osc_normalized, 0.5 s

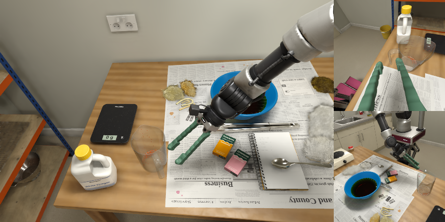R 396 375 157, -33 66 -67, 86 50 7, 39. Camera -2 289 807, 65 16 -74, 11 -99 -11

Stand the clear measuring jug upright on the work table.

[0.063, -0.114, 0.199, 0.005, 0.007, 0.006, -0.37]
